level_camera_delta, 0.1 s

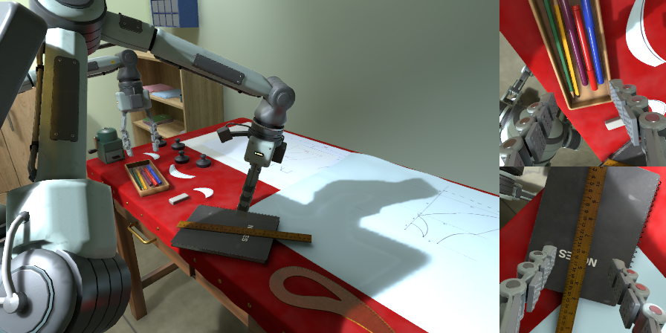R -6 368 597, -24 97 5, 17 0 98, 60. L -311 352 861, 10 98 -16, 86 0 50, 60. Camera 466, 0 43 90, 100 -1 0

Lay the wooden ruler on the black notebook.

R500497500500500500500 L500500500
